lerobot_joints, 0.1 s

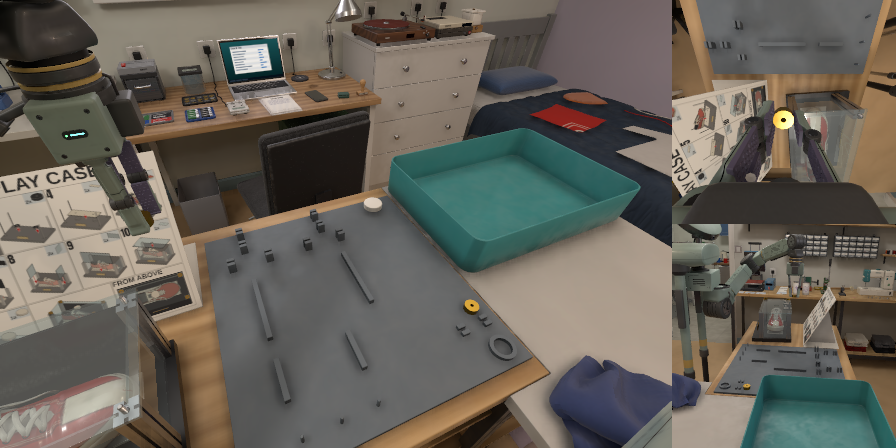R joints -68 119 60 104 52 107 -134, 609 30 288, 0 -1 -100, -99 11 0, 24. Torso joints 615. Base. Head -29 41. Camera 230 -40 533, 66 -36 -66, -48 -88 0
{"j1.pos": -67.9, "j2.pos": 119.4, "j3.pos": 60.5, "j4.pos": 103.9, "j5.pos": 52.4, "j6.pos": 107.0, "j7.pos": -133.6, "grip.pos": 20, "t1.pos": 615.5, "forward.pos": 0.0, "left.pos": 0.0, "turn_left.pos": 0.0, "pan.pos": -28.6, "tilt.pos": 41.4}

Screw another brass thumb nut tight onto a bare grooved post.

{"j1.pos": -72.7, "j2.pos": 119.3, "j3.pos": 61.3, "j4.pos": 106.5, "j5.pos": 52.2, "j6.pos": 105.0, "j7.pos": -139.9, "grip.pos": 12, "t1.pos": 615.5, "forward.pos": 0.0, "left.pos": 0.0, "turn_left.pos": 0.0, "pan.pos": -28.6, "tilt.pos": 41.4}
